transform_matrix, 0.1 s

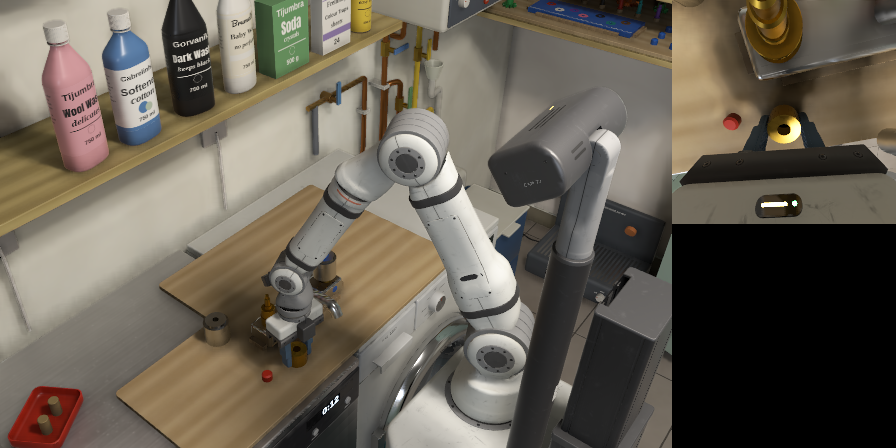R 418 152 31, 0 -1 -100, -13 -99 1, 42. Base. Camera -306 886 1147, 51 -61 -61, -77 -64 0
matrix: 0.992 -0.129 -0.005 0.418 -0.129 -0.992 -0.006 0.152 -0.004 0.006 -1.000 0.031; gripper: 0.042
base: 0.000 0.000 0.000

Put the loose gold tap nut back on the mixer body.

matrix: 0.994 -0.112 -0.005 0.418 -0.112 -0.994 -0.006 0.152 -0.004 0.006 -1.000 0.042; gripper: 0.032
